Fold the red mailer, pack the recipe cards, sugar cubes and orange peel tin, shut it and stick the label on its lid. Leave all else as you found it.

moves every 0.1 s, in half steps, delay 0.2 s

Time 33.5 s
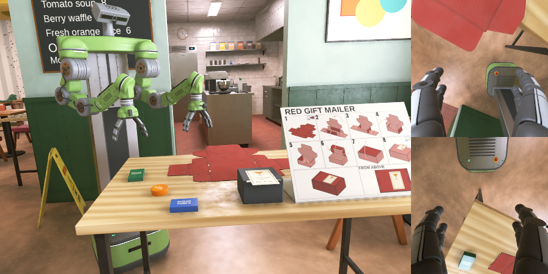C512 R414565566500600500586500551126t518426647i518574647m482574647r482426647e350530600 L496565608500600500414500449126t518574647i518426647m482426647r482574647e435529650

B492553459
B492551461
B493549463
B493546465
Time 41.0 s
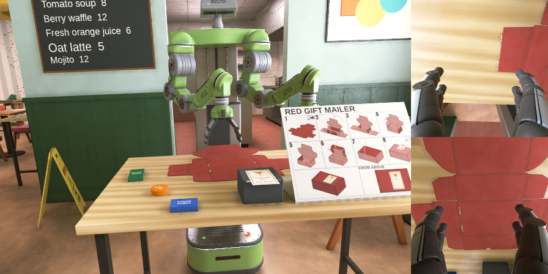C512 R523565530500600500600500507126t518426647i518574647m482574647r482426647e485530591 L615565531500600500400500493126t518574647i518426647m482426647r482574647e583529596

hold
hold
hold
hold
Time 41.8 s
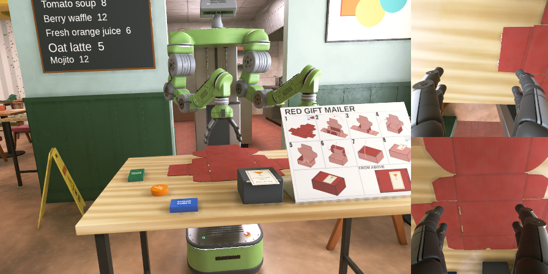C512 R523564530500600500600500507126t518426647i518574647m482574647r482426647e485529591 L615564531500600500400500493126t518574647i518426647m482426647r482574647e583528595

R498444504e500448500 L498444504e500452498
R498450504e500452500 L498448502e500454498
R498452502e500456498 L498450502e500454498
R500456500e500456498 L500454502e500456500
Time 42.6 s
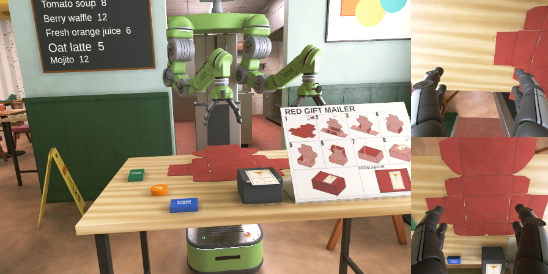C512 R523544530500600500600500507126t518426647i518574647m482574647r482426647e485509591 L615544531500600500400500493126t518574647i518426647m482426647r482574647e583509595

hold
hold
hold
L500498502
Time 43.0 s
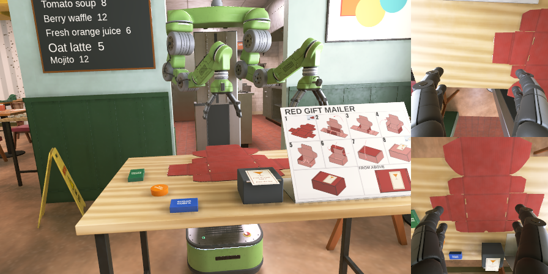C512 R523539530500600500600500507126t518426647i518574647m482574647r482426647e485503591 L615538531500600500400500493126t518574647i518426647m482426647r482574647e583502595

R500498504
hold
hold
hold
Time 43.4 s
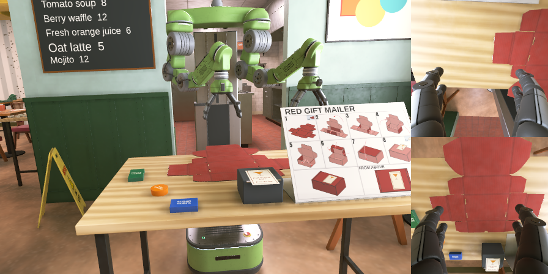C512 R523539530500600500600500507126t518426647i518574647m482574647r482426647e485503591 L615539531500600500400500493126t518574647i518426647m482426647r482574647e583503595

hold
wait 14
R476506462491474509500t500504500i500496500m500496500r500504500 L492510497500528502500t500496500i500504500m500504500r500496500
R455512425481450517500t500509500i500491500m500491500r500509500 L484524493500558502500t500490500i500510500m500510500r500490500
R452512411477442521500t500512500i500489500m500489500r500511500 L483530489498568504500t500488500i500512500m500512500r500488500
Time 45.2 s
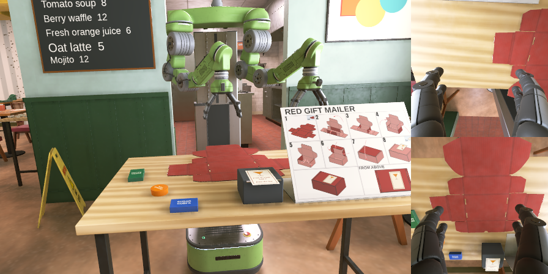C512 R523539530500600500600500507126t518426647i518574647m482574647r482426647e485503591 L615539531500600500400500493126t518574647i518426647m482426647r482574647e583502595

R454508407475442520500t500510500i500489500m500489500r500511500 L483528489498568504500t500490500i500511500m500511500r500489500
R458502405473442522500t500507500i500489500m500489500r500511500e501514490 L484528493498568504500t500493500i500511500m500511500r500489500e498514500
R462496405471442522500t500505500i500489500m500489500r500511500e498502496 L482528493498568504500t500495500i500511500m500511500r500489500e496506502
R470492404469442522500t500505500i500489500m500489500r500511500 L482528495496568504500t500495500i500511500m500511500r500489500e496506502
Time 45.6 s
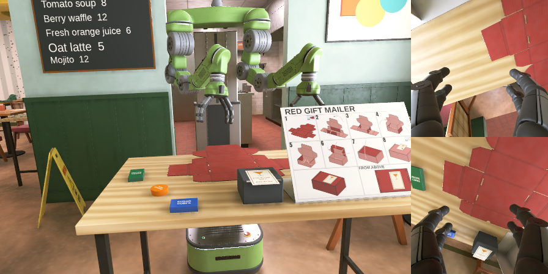C512 R513541511489598483588517544107t518438647i518562647m482562647r482438647e486507586 L612545528498600500408498540107t518561647i518439647m482439647r482561647e583508594

R474488402467444522500t500506500i500489500m500489500r500511500e498514494 L484528495496568504500t500494500i500511499m500511499r500489499e498508502
R478482402465446522500t500507499i500489495m500489495r500511495e496504500 L484528493496568502500t500493500i500511495m500511495r500489495e498510500
R482474401461448521500t500508500i500489491m500489491r500511491e494498502 L485528491494568502500t500492500i500512490m500512490r500488490e498510498
R484468405458450523500t500509499i500488485m500488485r500512485 L487530491494568504500t500491499i500512485m500512485r500488485
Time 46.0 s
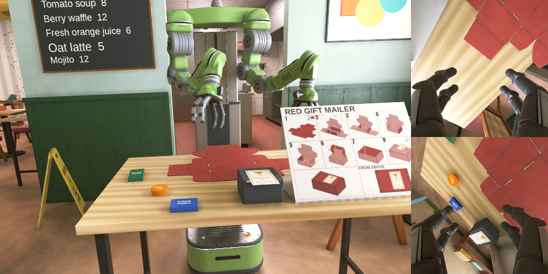C512 R507540489486590458557542570087t518445647i518549647m482549647r482451647e486508583 L609551527495600500441497580087t518554647i518452647m482452647r482548647e582510595

R482460411458454527500t500509495i500496493m500496493r500504493 L486530493494568504500t500491495i500504493m500504493r500496493
R463452421459464537500t500509492i500496493m500496493r500504493 L486528493494568504500t500491491i500503493m500503493r500497493
R442444434461476548500t500509489i500498496m500498496r500502496 L486530493494568504500t500491488m500502497
R435440448462484556500t500505493 L486530493494568504500t500495493i500502497m500502497r500498497
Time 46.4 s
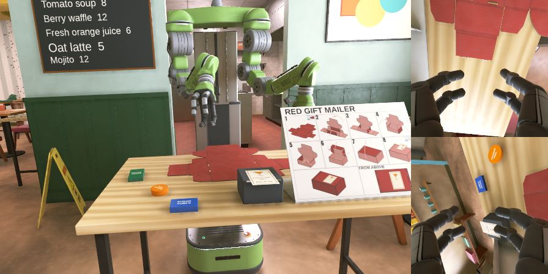C512 R504534469492575434525566571063t518455646i518534635m482534635r482466635e484509581 L606557525493600500482499598063t518545646i518466635m482466635r482534635e582514594

R437438458466488560500t500503495 L486530495492568501500t500497495
R444434464470490560500t500502496 L486530495492568501500t500498496
R452432469472490560500t500503497i500499500m500499500r500501500 L486530495492568503500t500497498i500502500m500502500r500498500
R462434475474488562500t500502502i500495499m500495499r500505499 L488530493492568503500t500497501i500507498m500507498r500493498
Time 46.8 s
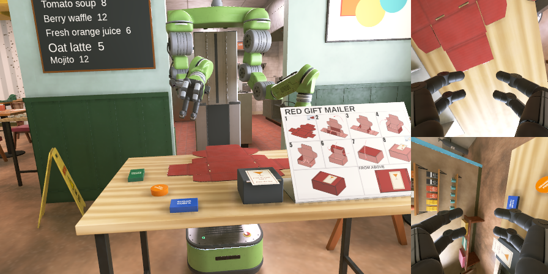C512 R490520453480546414479584550051t518465635i518532630m482532630r482468631e483511580 L603565522490599500540504592051t518535635i518468630m482468631r482532630e582519593

R469438480478488565500t500500501i500500501m500500501r500500501 L488530493490568503500t500499499i500500501m500499500r500500501
R479440485480488563500t500501498i500501500m500501500r500499500 L488530493490566503500i500498501m500498501r500502501
R489444487482488563500 L488530495490566501500m500496501
R497450492484488565500 L488530495490568501500t500500499
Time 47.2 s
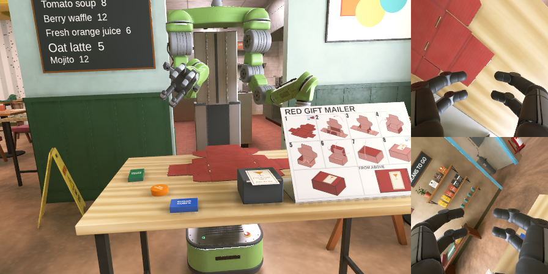C512 R481505447473519406438572532046t518467634i518529630m482529630r482471630e482512579 L600572521487599499580511559044t518532633i518472630m482472630r482528630e582524592

R502456494486488561500 L488528495490564503500
R502474498492492538500 L492516497492538501500
L498504500496512500500
hold
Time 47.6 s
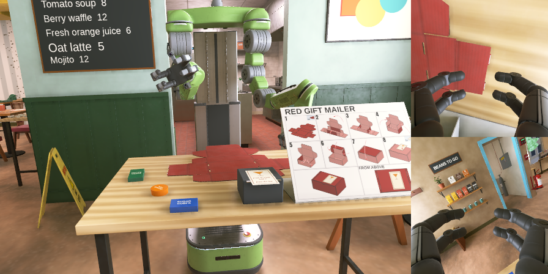C512 R481494444479496402409537518047t518468631i518531630m482531630r482469630e481513580 L597579519484599500598516512047t518532631i518468631m482468631r482532631e582528592

hold
R500498502
hold
R500498502 L500498504
R498496502
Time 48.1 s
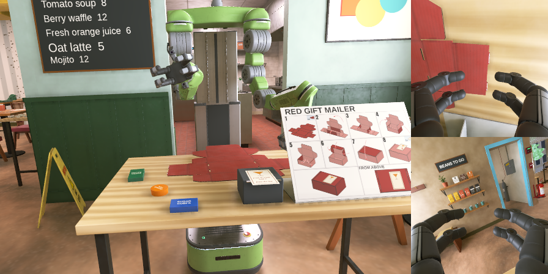C512 R481493444480493402407533516047t518468631i518531630m482531630r482469630e481513580 L597580519484599499599516507047t518532631i518468631m482468631r482532631e582528592

R498496504
hold
hold
R500498502
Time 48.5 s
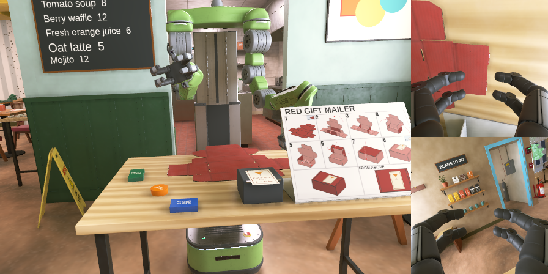C512 R480492444480494402407533516047t518468631i518531630m482531630r482469630e481513580 L597580519484599499599516507047t518532631i518468631m482468631r482532631e582528592

R504492500497498516500
R512482499493492542500 L498498502
R520478499494486558500
R528484500494484564500
R532492502494482564500 L500498502
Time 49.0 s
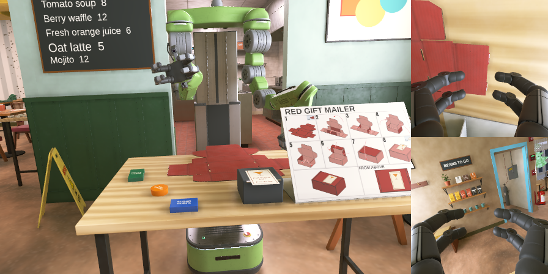C512 R482490443484489402403519513047t518468631i518532630m482532630r482469630e480513580 L597580519484599499599516507047t518532631i518468631m482468631r482532631e582528592

R534504504496482564500
R534512506496482564500
R536522506498480564500
R535530510500480562500e494470502
